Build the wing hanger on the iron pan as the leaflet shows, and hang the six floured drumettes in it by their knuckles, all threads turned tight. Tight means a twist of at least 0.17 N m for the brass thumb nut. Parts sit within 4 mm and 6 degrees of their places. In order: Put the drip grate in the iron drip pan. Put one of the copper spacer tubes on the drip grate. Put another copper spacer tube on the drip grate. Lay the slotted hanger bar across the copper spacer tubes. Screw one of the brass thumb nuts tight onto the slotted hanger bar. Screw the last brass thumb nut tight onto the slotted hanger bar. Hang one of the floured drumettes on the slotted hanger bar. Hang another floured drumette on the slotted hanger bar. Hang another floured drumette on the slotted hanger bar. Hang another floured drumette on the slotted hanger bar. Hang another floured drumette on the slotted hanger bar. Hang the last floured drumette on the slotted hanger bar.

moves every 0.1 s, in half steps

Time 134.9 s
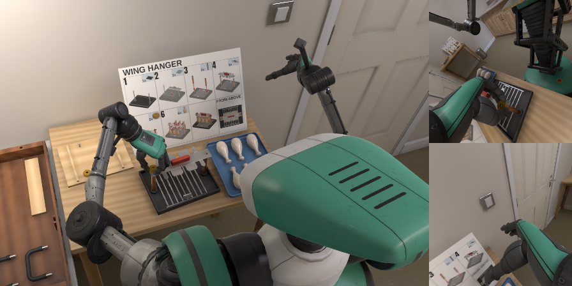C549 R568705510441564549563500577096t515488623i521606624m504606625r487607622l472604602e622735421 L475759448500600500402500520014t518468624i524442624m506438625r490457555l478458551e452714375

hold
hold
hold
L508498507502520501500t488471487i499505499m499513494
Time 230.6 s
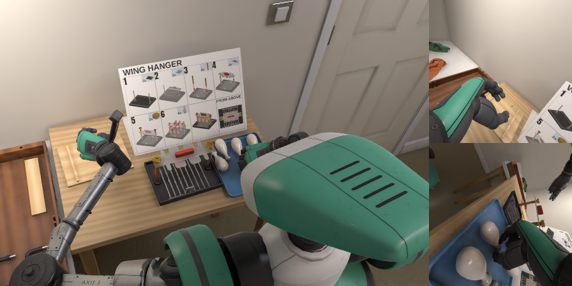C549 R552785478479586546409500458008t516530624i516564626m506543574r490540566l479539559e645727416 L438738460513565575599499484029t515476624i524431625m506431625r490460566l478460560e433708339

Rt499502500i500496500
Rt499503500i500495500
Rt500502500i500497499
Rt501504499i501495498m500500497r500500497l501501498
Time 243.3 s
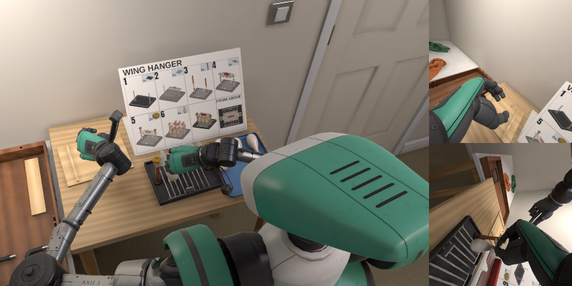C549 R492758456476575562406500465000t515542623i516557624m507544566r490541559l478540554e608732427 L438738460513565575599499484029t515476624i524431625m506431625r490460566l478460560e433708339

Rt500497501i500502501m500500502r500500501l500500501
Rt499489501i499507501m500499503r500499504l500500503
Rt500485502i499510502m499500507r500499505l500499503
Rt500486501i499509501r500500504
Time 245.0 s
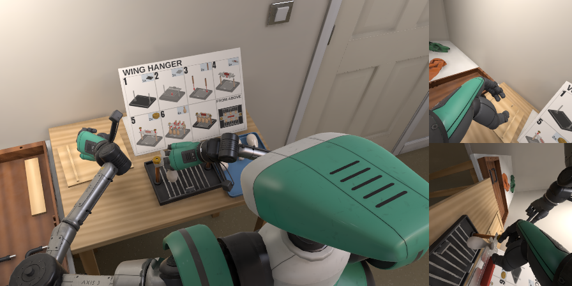C549 R493753456476575562407500464015t515526624i515568625m506543574r490540566l478539559e608730428 L438738460513564575599499484029t515476624i524431625m506431625r490460566l478460560e433708339

R573474528495500497500
R600488538495500497500i500499500
R608494540494500499500
R611500542492502498500
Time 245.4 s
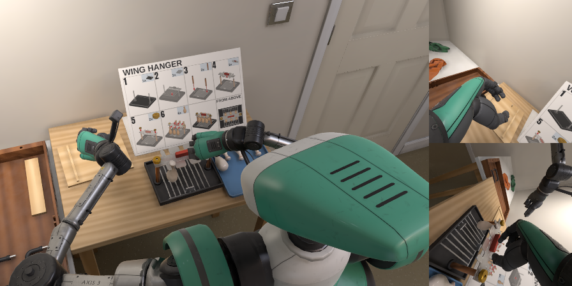C549 R513750463477577559407500464015t515526624i515568625m506543574r490540566l478539559e623726429 L438738461513564575599499484029t515476624i524431625m506431625r490460566l478460560e433708339

R610500541492502498500
R607500542493500496500
R609500543493500496500i500501500
R609502543493500496500
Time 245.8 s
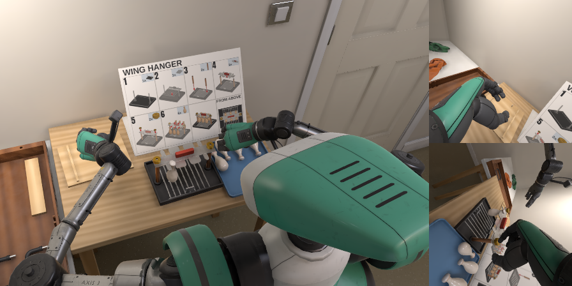C549 R535750472479581555406500465015t515526624i515568625m506544574r490540566l478539559e641719425 L438738460513564575599499484029t515476624i524431625m506431625r490460566l478460560e433708339

R609502543493502496500
R607508542492502498500
R605520541490502497500
R594544537491500495500
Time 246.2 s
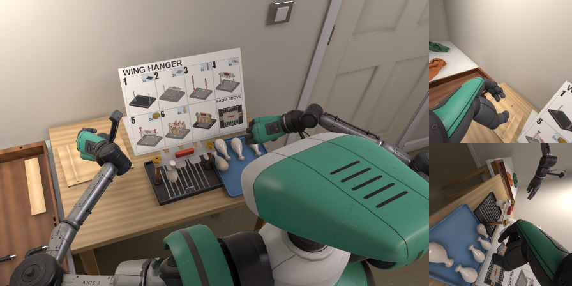C549 R556753480481584551406499465015t515526624i515568625m506544574r490540566l478539559e654711419 L438738460513564575599499484029t515476624i524431625m506431625r490460566l478460560e433708339

R580568529493500496500
R557586521493500496500
R538590514
R520578506496500498500
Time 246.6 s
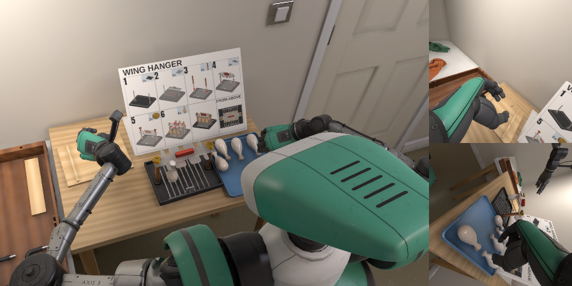C549 R567770484482586547406500465015t515526624i515568625m506544574r490540566l478539559e656713416 L438738460513565575599499484029t515476624i524431625m506431625r490460566l478460560e433708339

R508556502
R502528501
Re498498504
R500500500
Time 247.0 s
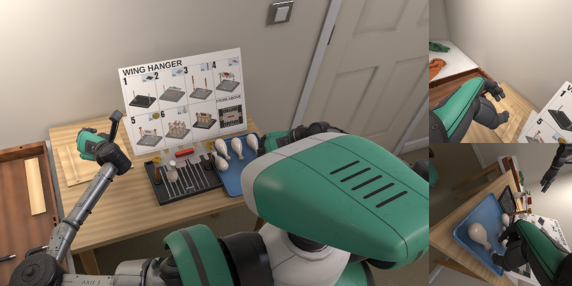C549 R567775484482587547406500465015t515526624i515568625m506544574r490540566l478539559e655715415 L438738460513564575599499484029t515476624i524431625m506431625r490460566l478460560e433708339

hold
hold
R502512496
R503526495
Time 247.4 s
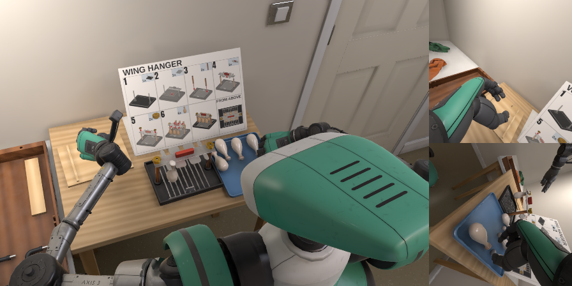C549 R568777483482587547406500465015t515526624i515568625m506544574r490540566l478539559e655715415 L438738461513564575599499484029t515476624i524431625m506431625r490460566l478460560e433708339

R503536495
R501536498
R500530500
R500520500
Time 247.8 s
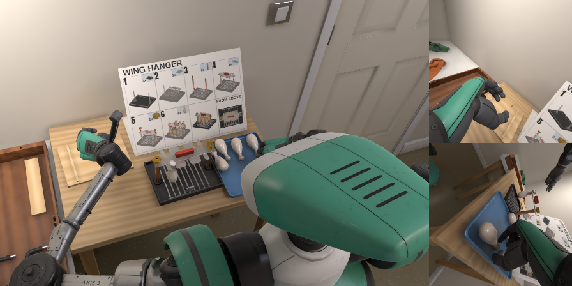C549 R568783483482587547406500465015t515526624i515568625m506544574r490540566l478539559e654718415 L438738461513565575599499484029t515476624i524431625m506431625r490460566l478460560e433708339

R500510500
hold
hold
Rt500502500i500497500
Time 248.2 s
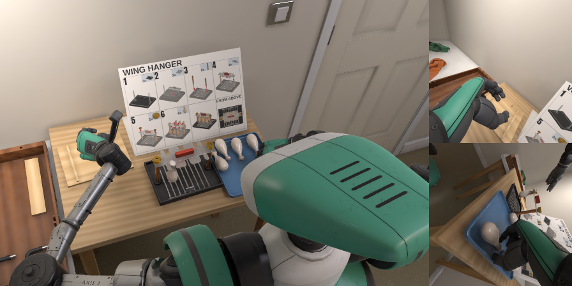C549 R568784483482587547406500465015t515526624i515568625m506544574r490540566l478539559e654719415 L438738460513564575599499484029t515476624i524431625m506431625r490460566l478460560e433708339

Rt500504500i500495500
Ri500495500
Rt500504500i500495500
Rt500503500i500494500
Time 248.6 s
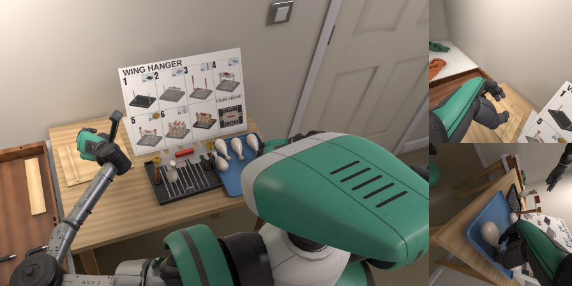C549 R568784483482587547406500465008t515530624i516563626m506543574r490540566l478539559e654719415 L438738460513565575599499484029t515476624i524431625m506431625r490460566l478460560e433708339

Rt500503500i500494500
Rt500502499i500496498m500500499
Rt500505498i501495497m500500497r500500497l501500498
Rt500506498i501496498
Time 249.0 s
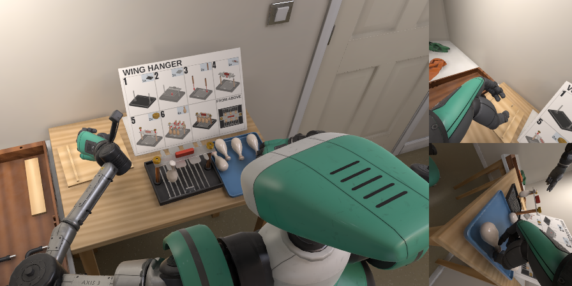C549 R568784483482587547406500465007t515530624i516561625m506544573r490541565l479540558e654719415 L438738460513565575599499484029t515476624i524431625m506431625r490460566l478460560e433708339

Rt500508499i501494499m500500497r500500497l501500497
Rm500500497r500500497
Rm500500497l500500498
hold
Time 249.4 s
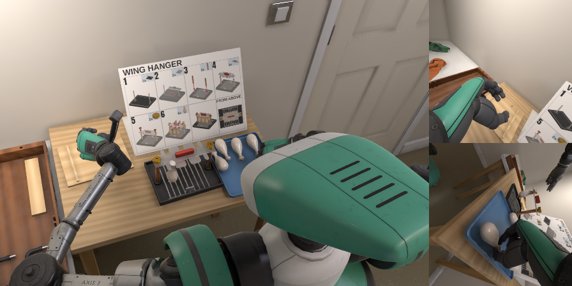C549 R568784483482587547406500465006t515531625i516561626m506544569r490540561l479540555e654719415 L438738460513564575599499484029t515476624i524431625m506431625r490460566l478460560e433708339

Rt501506498i501493498m500500497r500501498l500501498
hold
hold
R500478500t501505499i501494499r500501499
R500454500i500495499
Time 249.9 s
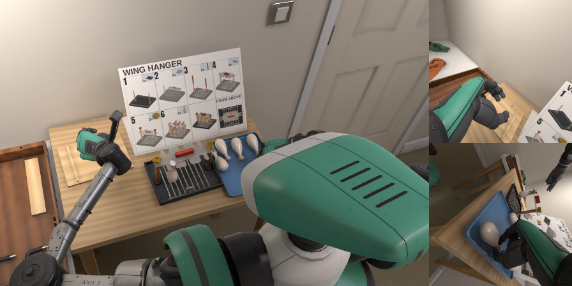C549 R568783483482587547406500465006t515531624i516561626m506544567r490541560l478541554e654718415 L438738461513565575599499484029t515476624i524431625m506431625r490460566l478460560e433708339

R498436499m500500501
R489432494502500501500t500504499r500500501l500500501
R466430479505500503500i501496499
R437432461510500503500m500500501
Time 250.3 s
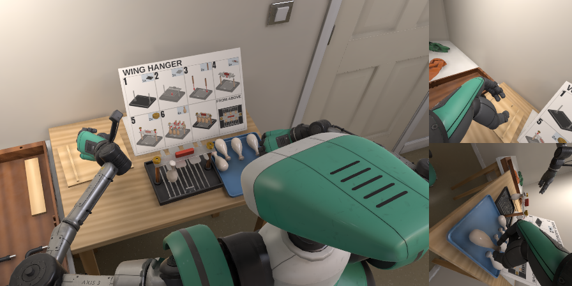C549 R565770482482586548406500465005t515532624i516560626m506544568r490542560l478541554e657713415 L438738461513564575599499484029t515476624i524431625m506431625r490460566l478460560e433708339

R417434451513500505500t500504499i501496499r500500501l501499501
R410436447515500506500m500500501
R410442444514498508500t500499501i500500501m500500506r500499505l501499505
R406450443514498508500t500502501i500497501r500499505
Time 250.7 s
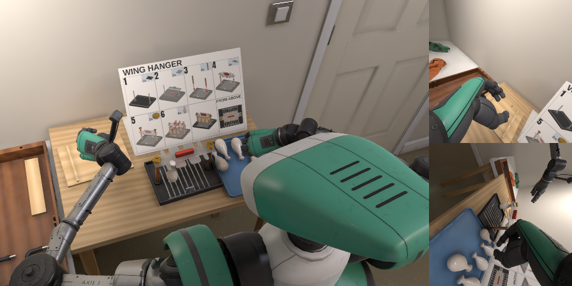C549 R548757472479580556406500465000t515535624i516557625m506544570r490541562l479539556e654714417 L438738460513564575599499484029t515476624i524431625m506431625r490460566l478460560e433708339

R402464441515498506500
R399476439515500506500t500505500i501494499l500500501
R397490438515500506500t499505500
R430498458512500504500t499505500i500497500e448538508
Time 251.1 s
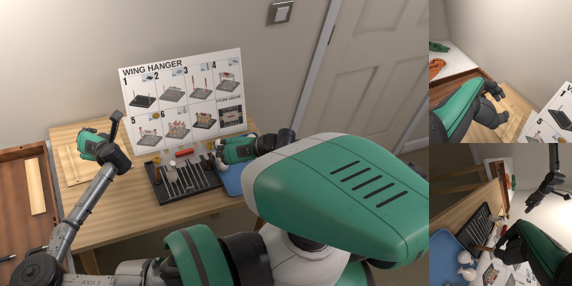C549 R528752460476573564406500465000t515538624i517552625m506544574r490541566l479539560e642724421 L438738461513565575599499484029t515476624i524431625m506431625r490460566l478460560e433708339

R469502481t500505500
R498500499502500501500t500504499i500496499m500500499r500500499l500500499
Ri501495498m500500498r500500498l500500498
Rt501504498m500500497r500500497
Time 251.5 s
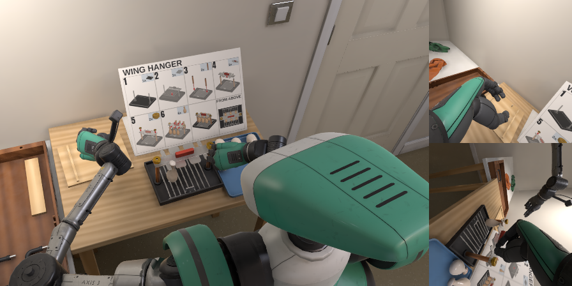C549 R524752458475571566406500465000t515540625i517552626m506544573r490541565l479539559e639726421 L438738461513565575599499484029t515476624i524431625m506431625r490460566l478460560e433708339

Rm500500497l500500498
Rr500500498
Rt500504499
Rl500501499
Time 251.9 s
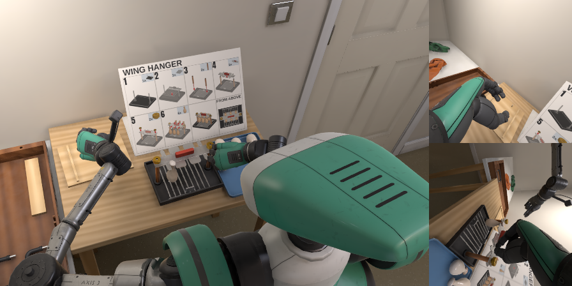C549 R524752458475571566406500465000t515540624i517552625m506544570r490540562l478539557e639726421 L438738460513564575599499484029t515476624i524431625m506431625r490460566l478460560e433708339

hold
hold
R514500491t500503499i500497499l501500500
R532500483502498501500t500501499i499500500m500500502r500500502l500500501
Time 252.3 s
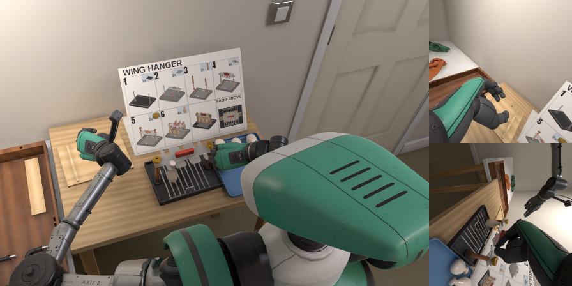C549 R525752457475571566406500465000t515540624i517552625m506544570r490540562l479540556e640726421 L438738461513565575599499484029t515476624i524431625m506431625r490460566l478460560e433708339

R545502479t500494500i499507501m500500504l501499503
R549504481504496502500t500499500i499503500
R545506488t500494500i499507500r500500502
R539508496504496502500t500499500i500501500l500500501
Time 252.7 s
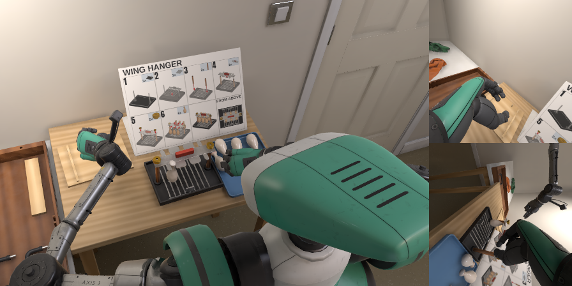C549 R535753454473569567407500463000t515536624i516557626m506544574r490540565l479539559e650721416 L438738460513564575599499484029t515476624i524431625m506431625r490460566l478460560e433708339

R530510503t500494500i499506500r500500502
R522512510504498502500t501499500i500501500
R513516518504496502500t500494500i499507500
R506520526t500499500i500501500
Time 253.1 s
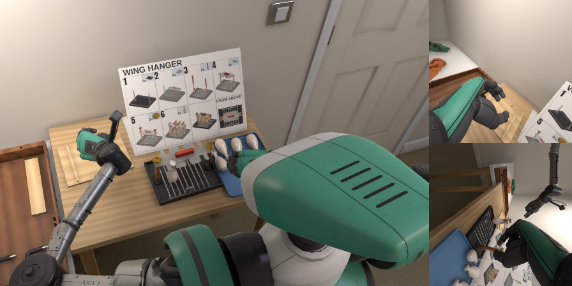C549 R538756456470567568408500460006t515532624i515562626m506544574r490540566l479539560e655718414 L438738460513564575599499484029t515476624i524431625m506431625r490460566l478460560e433708339

R498522538503496499500t500494500i499506500
R490526544504498500500t500499500i500501500
R484526551504496502500t500494500i499506500
R480528553504496502500t500499500i500501500
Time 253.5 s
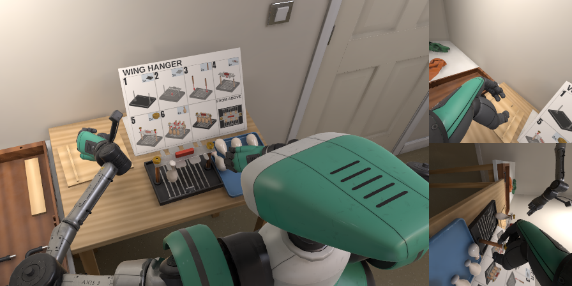C549 R536761465468566568409500458012t515528624i515566626m506544574r490540566l479539560e652719417 L438738460513565575599499484029t515476624i524431625m506431625r490460566l478460560e433708339

R481534556t500494500i500506500
R481544551504498502500t500499500i500501500
R487548536t500494500i500506500
R493546517t501493500i500507500
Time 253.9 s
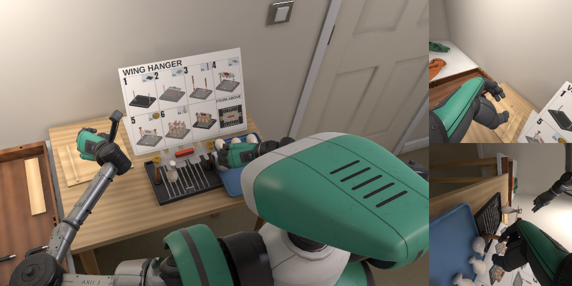C549 R533770474467564569410500457018t515523624i515570626m506544574r490540566l479539560e645721420 L438738461513565575599499484029t515476624i524431625m506431625r490460566l478460560e433708339

R500530504
R502514501t500496500
hold
hold
hold
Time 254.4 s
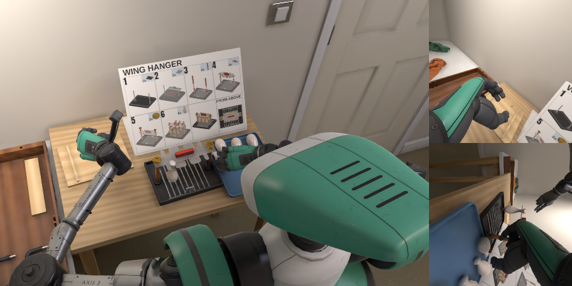C549 R533772475467564569410500457026t515518624i515575626m506544574r490540566l479539560e644723420 L438738460513564575599499484029t515476624i524431625m506431625r490460566l478460560e433708339

R496514498
R495530497
R495542497
R498538499
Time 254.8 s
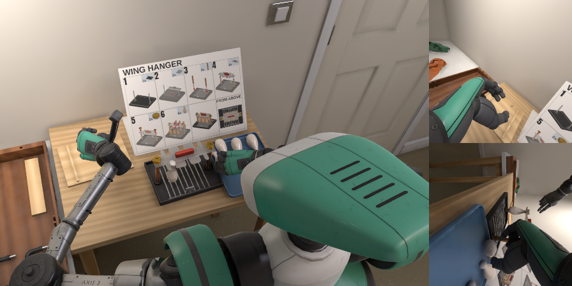C549 R532779474467564569410500457026t515518624i515575626m506544574r490540566l479539560e643724420 L438738460513565575599499484029t515476624i524431625m506431625r490460566l478460560e433708339

R500530500
R503520499
R501510498
R500504500
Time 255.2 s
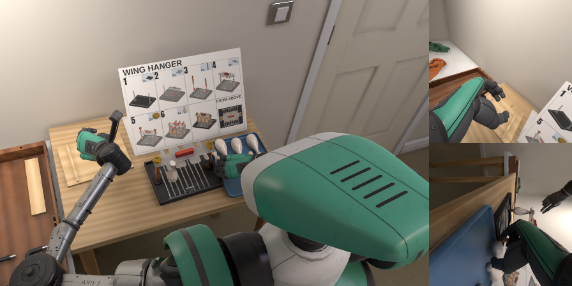C549 R532782474467564569410500457026t515518624i515575626m506544574r490540566l479539560e642726420 L438738460513565575599499484029t515476624i524431625m506431625r490460566l478460560e433708339

hold
Rt500504500i500497500
Rt500506500i500494500
Rt500506500
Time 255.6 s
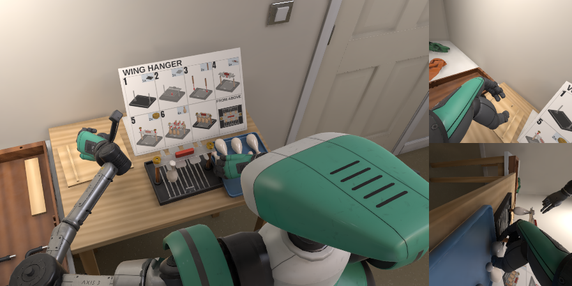C549 R532782474467564569410500457022t515522624i515573626m506544574r490540566l479539560e642726420 L438738460513564575599499484029t515476624i524431625m506431625r490460566l478460560e433708339

Rt500505500i500499500
Rt500501500i500496499
Rt500505499i500492498m500500498r500500498l500500498
Rm500500497r500500497l500500497
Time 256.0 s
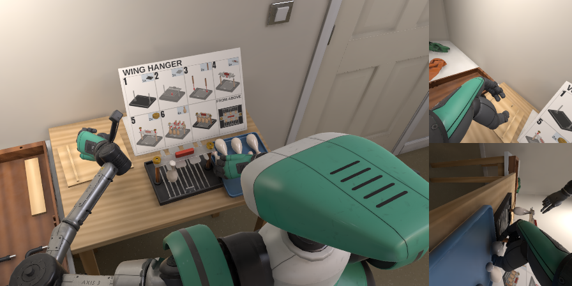C549 R532782474467564569410500457020t515524624i515573626m506544573r490540565l479539559e642726420 L438738460513564575599499484029t515476624i524431625m506431625r490460566l478460560e433708339

Ri501491499m500500497
Rm500500497r500500497l501500497
Rm500500497r500500497
Rm500500497l500501498
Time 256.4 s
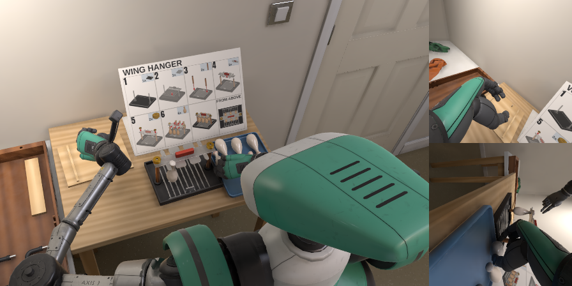C549 R532782474467564569410500457019t515524624i515573626m506544569r491540561l479540555e642726420 L438738460513564575599499484029t515476624i524431625m506431625r490460566l478460560e433708339

Rm500500497r499501498
Rr499501498l500501499
hold
Rm500500499r500501499
Rr500501499
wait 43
R503498499
R507494488
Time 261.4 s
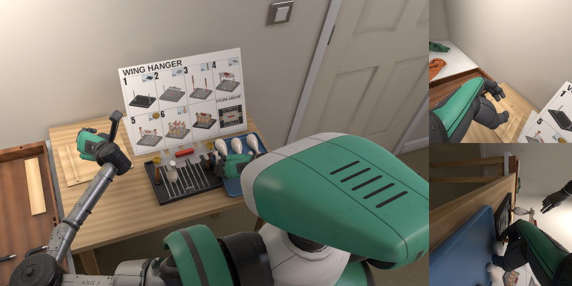C549 R532782474467564569410500457019t515525624i515573626m506544566r490542559l479541554e642726420 L438738460513564575599499484029t515476624i524431625m506431625r490460566l478460560e433708339

R514492474
R523490462t500504499i500493498
R529490459t500504499i500496499
R538494459t500503500
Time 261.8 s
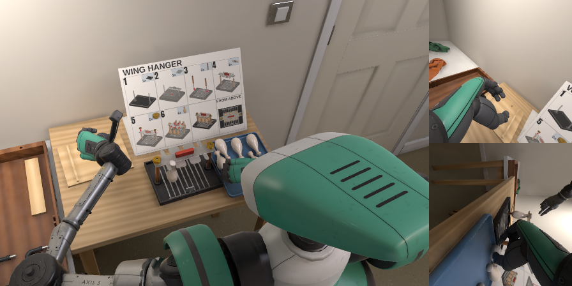C549 R536781468467564569410500457010t515529623i516563624m507544566r490542559l479541554e647725416 L438738461513564575599499484029t515476624i524431625m506431625r490460566l478460560e433708339

R546498461t500500501i500500501m500500508r500498507l500498506
R549500463t500500501i500500501
R547502464t500502501i500499501
R536508472t500504500i500497500
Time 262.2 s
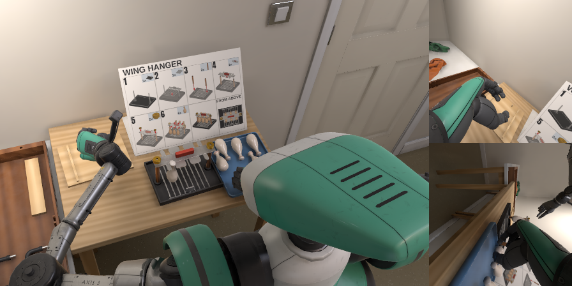C549 R546781460467564569410500457008t515530624i516563625m507544573r490540566l478539559e656721410 L438738461513564575599499484029t515476624i524431625m506431625r490460566l478460560e433708339

R524510481t500496500i499504500
R512508491t499489500i499511500
Rt500487500i500513500
Rt500491500i500509500
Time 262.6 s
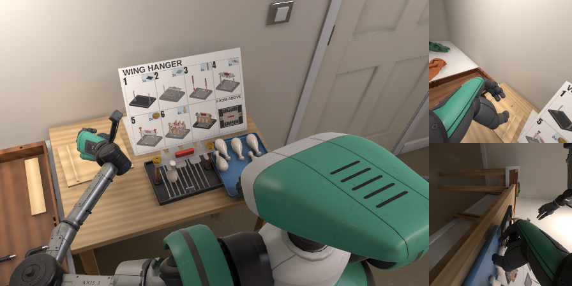C549 R549782458467564569410500457020t515523624i515571625m507544574r490540566l478539560e659720408 L438738460513564575599499484029t515476624i524431625m506431625r490460566l478460560e433708339

hold
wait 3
R500498500
hold
R500496500
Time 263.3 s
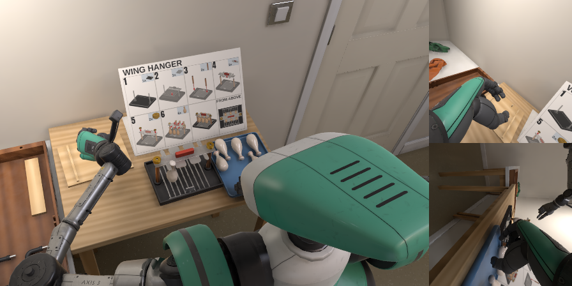C549 R549782458467564569410500457026t515519624i515575625m507544574r490540566l478539560e658720408 L438738460513564575599499484029t515476624i524431625m506431625r490460566l478460560e433708339

R500480500
R500464500
R500454500
R500458500
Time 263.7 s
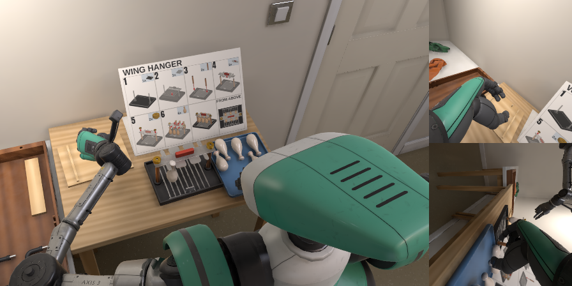C549 R549775458467564569410500457026t515519624i515575625m507544574r490540566l478539560e660717408 L438738460513564575599499484029t515476624i524431625m506431625r490460566l478460560e433708339

R500472500
hold
hold
hold
hold
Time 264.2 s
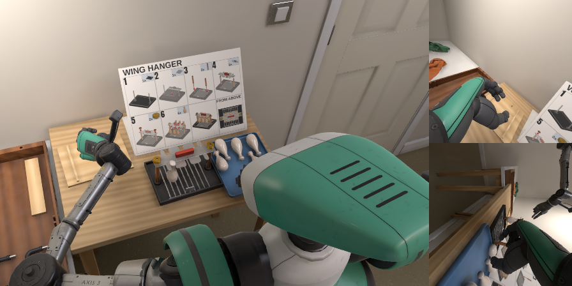C549 R549773458467564569410500457026t515519624i515575625m507544574r490540566l478539560e661716408 L438738460513565575599499484029t515476624i524431625m506431625r490460566l478460560e433708339

R484494517495502504500
R468488535490506510500
R449480557486510517500
R442480566482514520500
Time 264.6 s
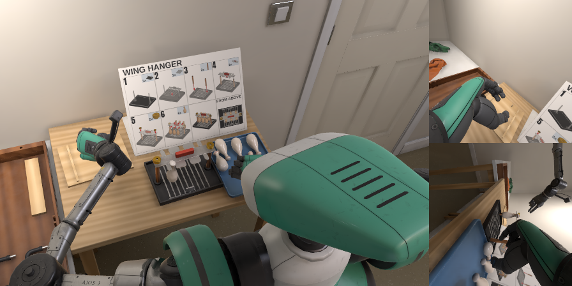C549 R541770466465566566408489461026t515519624i515575625m507544574r490540566l478539560e656718412 L438738460513565575599499484029t515476624i524431625m506431625r490460566l478460560e433708339

R438488569482514520500
R444500561483512518500
R463516539491508513500
R484528517
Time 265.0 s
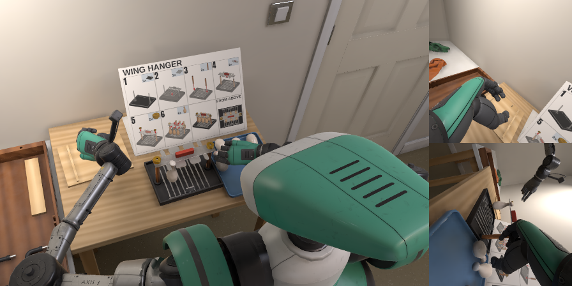C549 R532771476462569562408476470026t515519624i515575625m507544574r490540566l478539560e646723419 L438738461513565575599499484029t515476624i524431625m506431625r490460566l478460560e433708339

R498524504499502502500
hold
hold
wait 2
R505514496
